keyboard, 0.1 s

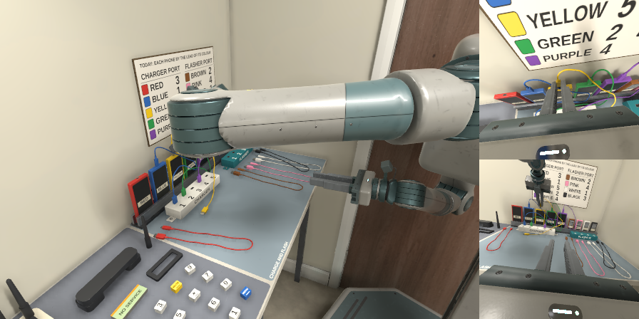R 238 456 735, -86 10 50, 50 -1 87, 26. L -223 379 826, -64 70 32, 44 0 90, 11. Base. Camera 569, -1 46 89, 100 1 0

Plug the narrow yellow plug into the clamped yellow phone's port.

L> a2 f1 w1 x11
